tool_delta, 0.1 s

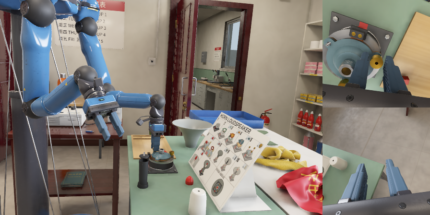R -131 217 714, 51 69 -51, -77 11 -63, 35. L -8 409 1147, 0 100 0, -29 0 96, 28. Base. Camera 493, 1 18 98, 100 -5 0

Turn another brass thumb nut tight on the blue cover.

R500500500 L500500500500500445500 B500500500
